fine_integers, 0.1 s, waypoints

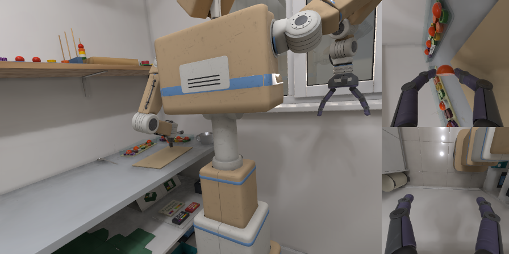R 248 -383 227, 0 0 -100, 0 100 0, 126, tips 0 -74 146, 0 74 147. L 248 543 64, 58 66 -49, -28 -41 -87, 32, tips 0 25 146, 0 -24 147. Base. Camera -718 -367 381, 79 59 -18, 57 -81 -12
24803,-38279,22676,-14,-31394,-15,12610,0,-7438,14612,0,7363,14674,24777,54286,6419,-20043,6847,-4729,3215,0,2465,14603,0,-2410,14687,0,0,0

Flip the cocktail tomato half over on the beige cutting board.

24803,-38267,22680,-14,-31404,-10,12610,0,-7436,14613,0,7360,14675,24754,54123,6207,-20961,908,-8535,1821,0,2118,14517,0,-1805,14558,-102,-1,0
